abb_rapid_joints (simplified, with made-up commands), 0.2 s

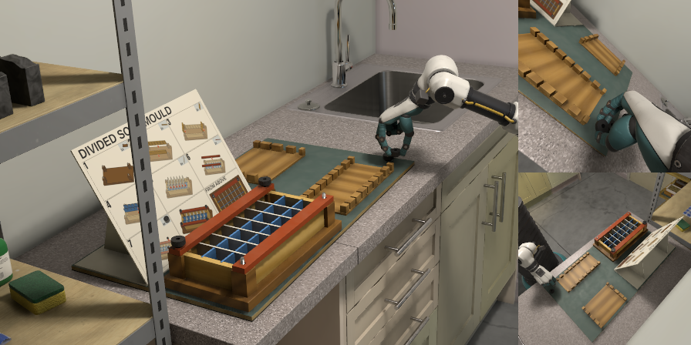R joints 17 12 99 -1 -82 22, 519 -335 58, 0 1 -100, 92 -38 0, 18, tips 14 27 125, 24 59 126, 6 62 125, -10 40 61, -21 40 55. Torso joints 451. Base. Camera 735 1556 815, 6 -92 -39, -100 -4 -6
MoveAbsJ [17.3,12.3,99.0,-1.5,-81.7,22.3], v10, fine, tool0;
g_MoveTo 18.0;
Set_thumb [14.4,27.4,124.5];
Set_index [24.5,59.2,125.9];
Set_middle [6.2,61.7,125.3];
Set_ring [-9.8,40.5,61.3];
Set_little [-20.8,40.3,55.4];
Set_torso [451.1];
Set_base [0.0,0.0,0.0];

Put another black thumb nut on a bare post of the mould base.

MoveAbsJ [21.3,15.9,99.5,7.5,-84.6,14.4], v200, fine, tool0;
g_MoveTo 3.2;
Set_thumb [16.5,41.6,120.5];
Set_index [22.9,51.8,123.6];
Set_middle [5.5,55.8,123.2];
Set_ring [-9.8,40.4,59.2];
Set_little [-20.9,40.3,53.4];
Set_base [-0.1,0.0,0.0];
